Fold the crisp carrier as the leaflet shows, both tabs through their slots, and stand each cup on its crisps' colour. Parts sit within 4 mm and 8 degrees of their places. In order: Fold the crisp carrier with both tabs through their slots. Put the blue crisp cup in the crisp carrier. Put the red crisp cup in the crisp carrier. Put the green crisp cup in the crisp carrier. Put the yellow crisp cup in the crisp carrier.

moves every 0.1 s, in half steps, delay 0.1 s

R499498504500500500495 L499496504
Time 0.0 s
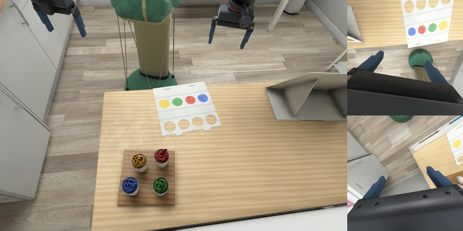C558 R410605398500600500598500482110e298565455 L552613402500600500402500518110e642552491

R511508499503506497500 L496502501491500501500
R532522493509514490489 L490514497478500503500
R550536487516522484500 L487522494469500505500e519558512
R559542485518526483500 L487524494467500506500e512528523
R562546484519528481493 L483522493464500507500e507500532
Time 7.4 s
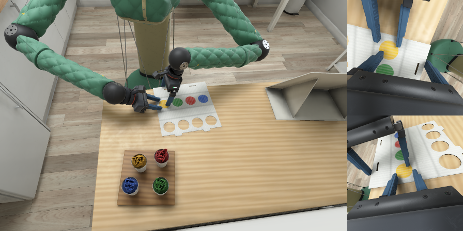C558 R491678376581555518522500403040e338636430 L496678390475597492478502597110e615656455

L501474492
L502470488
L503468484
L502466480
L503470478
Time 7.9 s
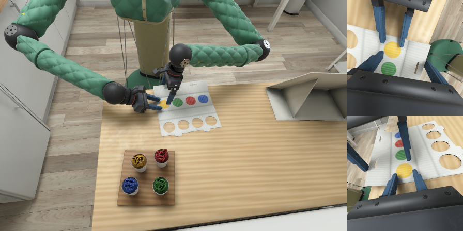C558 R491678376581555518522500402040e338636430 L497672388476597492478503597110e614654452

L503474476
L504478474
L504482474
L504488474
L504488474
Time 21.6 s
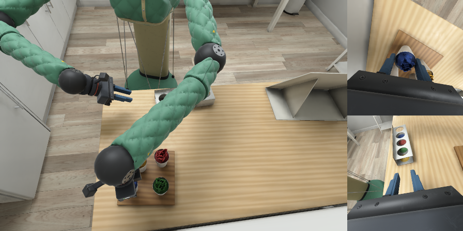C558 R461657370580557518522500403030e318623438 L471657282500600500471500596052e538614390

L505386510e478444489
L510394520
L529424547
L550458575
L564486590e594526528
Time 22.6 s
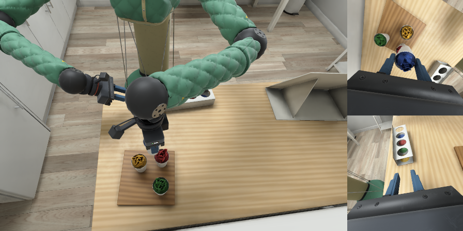C558 R461656370580557518522500403030e317623438 L491632313501600499471501596052e581605403

L564500596e577514548
L563500598e576512552
L563500598e575510555
L563498598e573506559
L561500597e572506563
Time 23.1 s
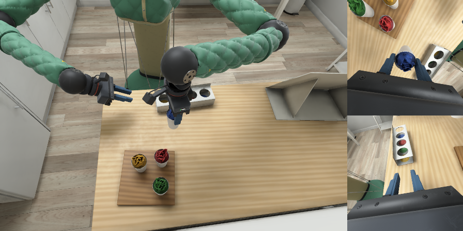C558 R461656370580557518522500403030e318623438 L508633337500600499471501596052e604606420

L563500598e571500567
L562500595
L564500596
L563500598
L565502598
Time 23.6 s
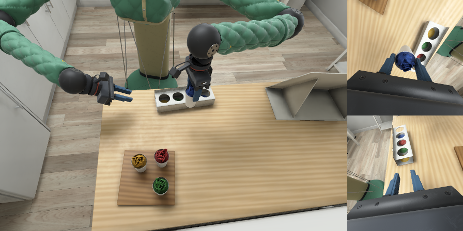C558 R461657370580557518522500403030e318623438 L525633362500600499471501596052e624604441

L559512592
L555524585502500501500
L546538572
L536546558
L525540541
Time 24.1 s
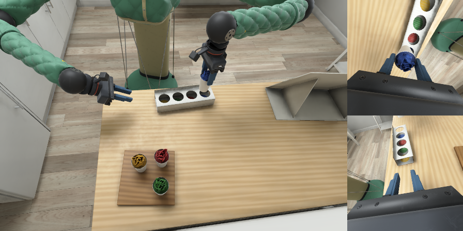C558 R461656370580557518522500402030e318623439 L539640383500600500471500596052e638601463

L516526528
L508512515
hold
L499496504
hold
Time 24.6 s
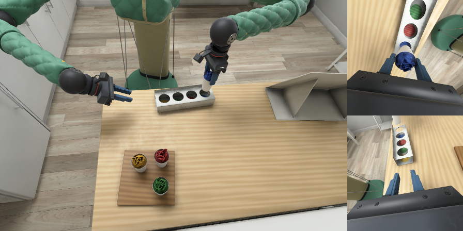C558 R461657370580557518522500403030e318623439 L542645388500600500471500596052e640600467

hold
hold
hold
L497496501
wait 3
L497510503
L497528501
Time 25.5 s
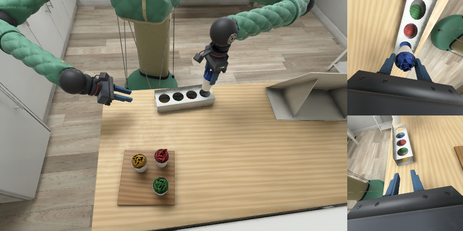C558 R461657370580557518522500403030e318623439 L542645388500600500471500596052e640600467

L497540501
L499544502
L499546504
L499544504
L497538501
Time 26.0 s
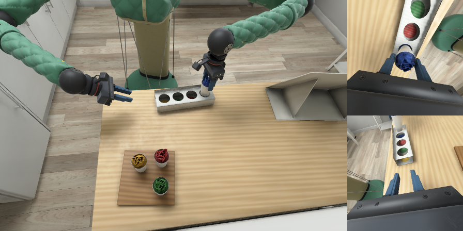C558 R461657370580557518522500403030e318623439 L542657388500600500471500596052e640602468

L497528501
L499522502
L499516504e495504490
L499508504
hold
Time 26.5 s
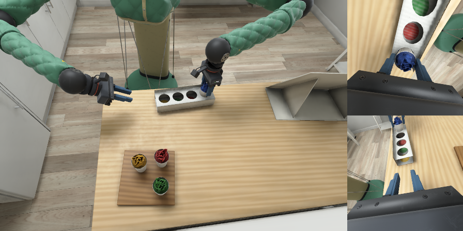C558 R461657370580557518522500403030e318623438 L542664388500600500471500596052e640603468

hold
L499498502500500500513
hold
hold
L497496501
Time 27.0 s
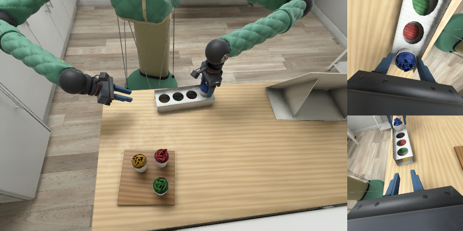C558 R461657370580557518522500403030e318623439 L542665388500600500471500596065e640603468

L497484501
L497464501
L496438499
L492416493
L480420471
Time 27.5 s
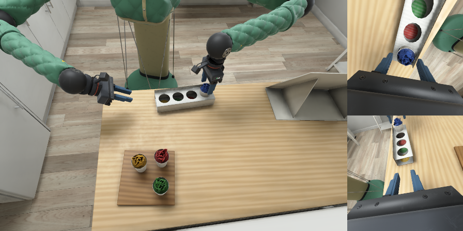C558 R461657370580557518522500403030e318623439 L542654387500600500471500596065e640602467

L461446439
L445476415500500500503e440530397
L440490405e435528395
L442492406
L441494408
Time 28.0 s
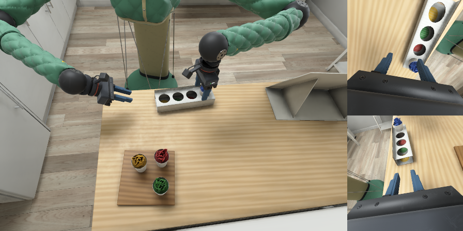C558 R461657369580557518522500403030e318623438 L529647366500600501471499596068e627607445

L441494408
L439494407
L441494408
L440494405e410512414
L441496403498500499503e412506421
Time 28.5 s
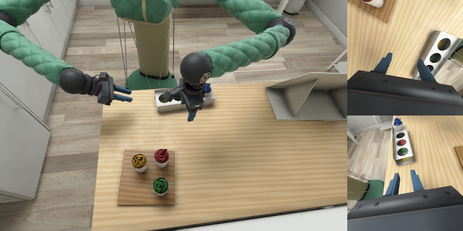C558 R461657370580557518522500403030e318623438 L514646341500600501471499596068e607611423

L441496408
L442496406498500499504
L443496408
L447506416
L458522434
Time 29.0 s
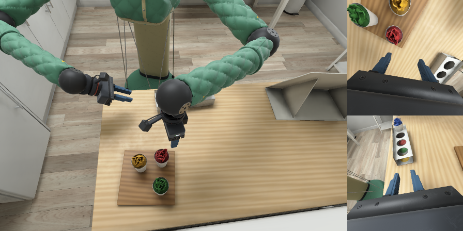C558 R461657370580557518522500403030e318623438 L500646316500600501471499596072e586612407

L472528455
L485524474
L492514487
hold
L497500501
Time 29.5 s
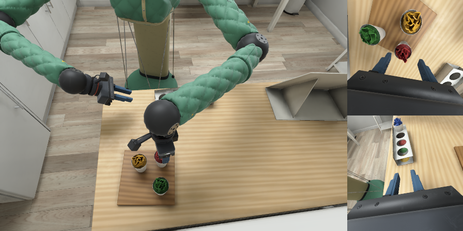C558 R461657370580557518522500403030e318623438 L495652309500600501471500596072e579614403

hold
hold
hold
L497516497e482504492
L497534491
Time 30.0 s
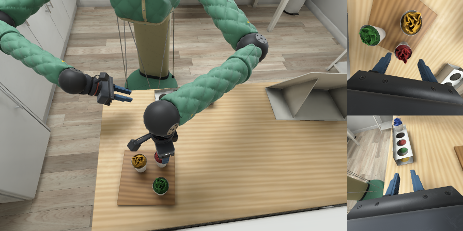C558 R461657370580557518522500403030e317623438 L495653309500600500471500596072e579614403

L498544493
L498542499500500500493
L499528502
L499510502
hold
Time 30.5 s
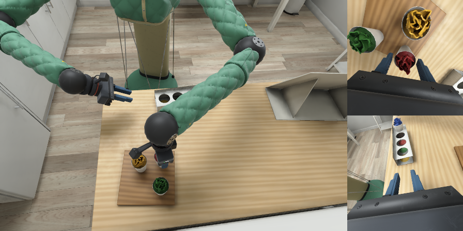C558 R461657370580557518522500403030e318623438 L495663307500600500471500596065e578617404

hold
L499496502498500499484
L499498502
hold
hold
L497498503500500500495
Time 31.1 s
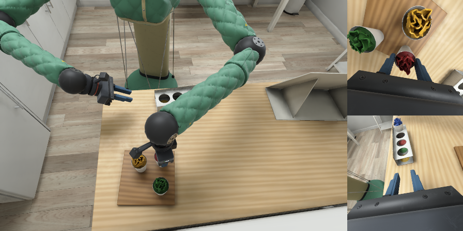C558 R461657370580557518522500403030e318623438 L495663307500600500471500596052e578617404

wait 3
L499478504
L499454504
L504424514
L509412530
L522426562e535478515
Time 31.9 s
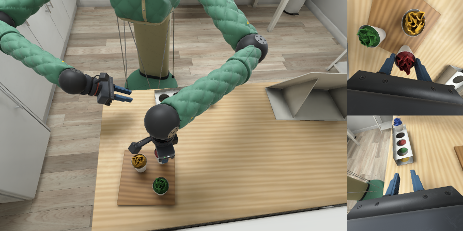C558 R461657370580557518522500403030e318623438 L497650310500600499471501596052e580613404

L533458588502500501500e555490530
L541478601
L540484603
L542486606
L540486605
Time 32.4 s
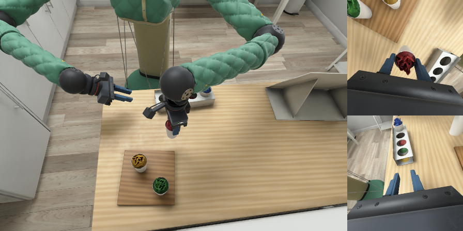C558 R461656370580557518522500403030e317623438 L506644334500600499471501596052e600611417

L541486608
L541486608e560492555
L541486610e563486560
L540486605
L540492605
